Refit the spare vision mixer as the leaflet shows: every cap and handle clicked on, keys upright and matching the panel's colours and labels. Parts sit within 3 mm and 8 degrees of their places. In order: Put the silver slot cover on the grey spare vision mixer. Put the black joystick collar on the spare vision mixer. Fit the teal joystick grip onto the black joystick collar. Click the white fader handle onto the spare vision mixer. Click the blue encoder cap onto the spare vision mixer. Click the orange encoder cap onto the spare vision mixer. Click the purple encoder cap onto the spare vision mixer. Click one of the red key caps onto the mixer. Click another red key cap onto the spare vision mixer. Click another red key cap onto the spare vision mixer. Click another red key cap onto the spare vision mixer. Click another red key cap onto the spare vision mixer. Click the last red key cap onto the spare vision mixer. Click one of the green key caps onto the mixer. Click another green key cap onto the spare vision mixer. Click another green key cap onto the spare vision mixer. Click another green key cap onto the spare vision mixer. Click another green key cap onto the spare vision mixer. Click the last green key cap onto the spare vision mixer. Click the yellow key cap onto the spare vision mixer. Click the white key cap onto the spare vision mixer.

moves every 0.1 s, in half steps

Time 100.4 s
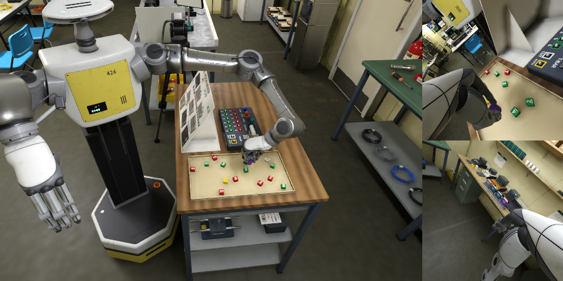C544 R430623325500600500557500418104t509490633i525612635m507613635r489613631e337609336 L552701431501600500599499487005t516465634i517435635m507452570r489456562e547630497

L510458598t505463483m500500497
L513464601t505463483m500499498r500499499
L512468604t505463483r500498499
L511472605t505463483
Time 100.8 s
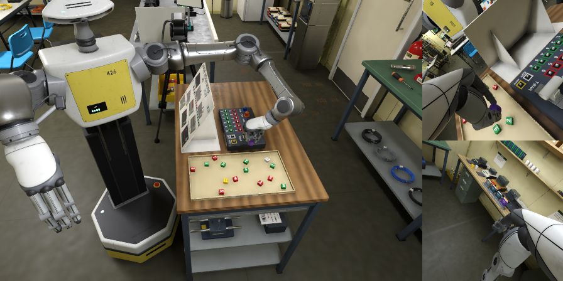C544 R430623325500600500557500418104t509490633i525612635m507613635r489613631e337609336 L555694452500600500599500487006t516465634i517435635m507451568r489454560e545621515

L511476605t505463483
L512480607t505463483
L512484607t505463483
L510490607501500501500t505463483
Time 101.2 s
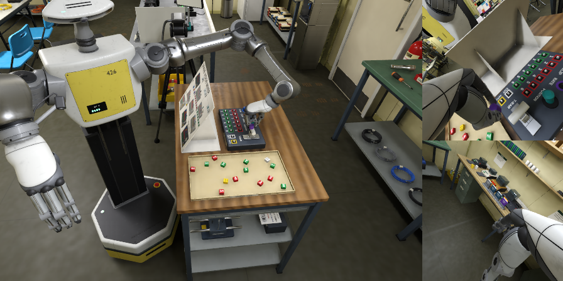C544 R430623325500600500557500418104t509490633i525612635m507613635r489613631e337609336 L557690475500600500599500487006t516465634i517435635m507451568r489453560e539612532

L510496607t505463483
L511504605501500501500t505463483
L511510605t505463483
L511522603501500501500t505463483
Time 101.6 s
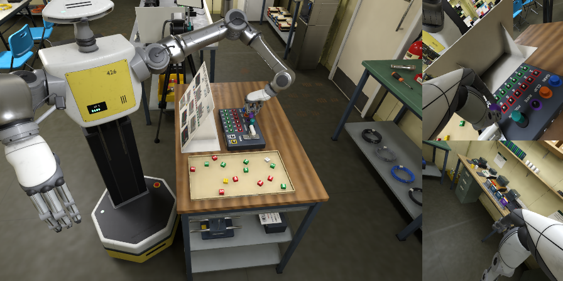C544 R430623325500600500557500418104t509490633i525612635m507613635r489613631e337609336 L560692497499600500599501487006t516465634i517435635m507451568r489453560e533605542

L510534598t505463483
L508546581t505463483
L505554560t505463483
L502554538t505463483
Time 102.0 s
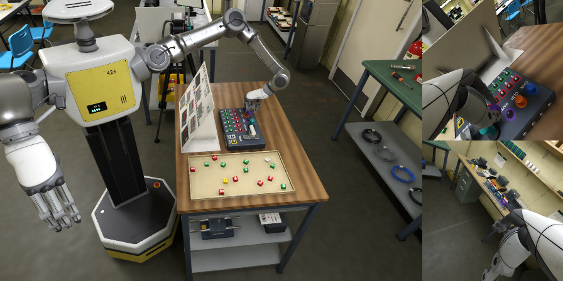C544 R430623325500600500557500418104t509490633i525612635m507613635r489613631e337609336 L561703513498600500599502487006t516465634i517435635m507451568r489453560e531605545

L499546520t505463483
L497532508t505463483
L497518503t505463483
L497508503t505463483
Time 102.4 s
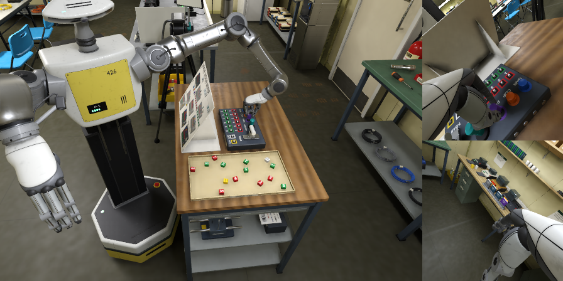C544 R430623325500600500557500418104t509490633i525612635m507613635r489613631e337609336 L562709515498600500599502487006t516465634i517435635m507451568r489453560e532608545

Lt505463483
Lt505463483
L497496500t505463483
Lt505463483
Lt505463483
L496496498t505463483
Lt505463483
